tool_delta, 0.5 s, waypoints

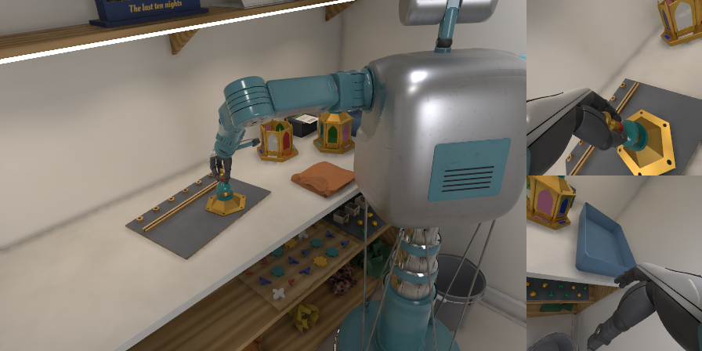R 662 591 1333, 0 100 0, -8 0 100, 96, tips 15 -12 123, 21 106 124, 4 106 125. L -168 621 1082, 0 100 0, 60 0 -80, 17, tips 15 -30 125, 21 -63 125, 4 -61 126. Base. Camera 733, -3 50 87, 100 6 0

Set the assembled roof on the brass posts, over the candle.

R500500500 L500500500500500500483t501485496i500508498m500505498 B500500500
